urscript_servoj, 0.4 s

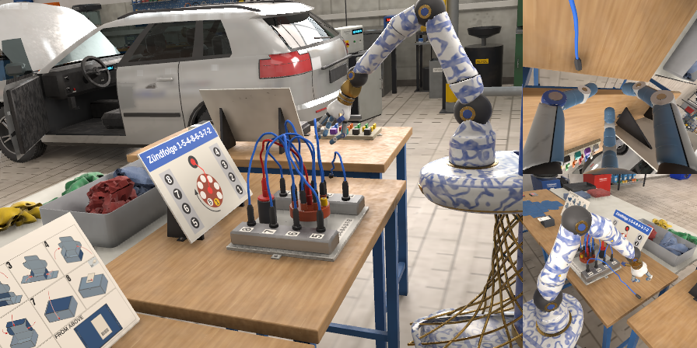R joints 32 18 1 118 19 16 -20, 516 -240 991, 48 -17 -86, 75 -43 50, 42, tips 0 -29 147, 25 14 147, -25 14 147. Torso joints 542. Base. Camera 550 1780 1496, 10 -95 -30, -99 -8 -9
servoj([0.5515, 0.3065, 0.0229, 2.0528, 0.3378, 0.2753, -0.3410])
rq_move(179)
set_thumb([0.000, -0.029, 0.147])
set_index([0.025, 0.014, 0.147])
set_middle([-0.025, 0.014, 0.147])
set_torso([0.542])
set_base([0.000, 0.000, 0.0000])

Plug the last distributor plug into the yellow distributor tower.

servoj([0.7051, 0.6106, 0.1366, 1.7886, 0.1703, 0.5700, -0.6639])
set_index([0.026, 0.014, 0.146])
set_middle([-0.025, 0.014, 0.146])
set_base([0.000, 0.000, 0.0003])
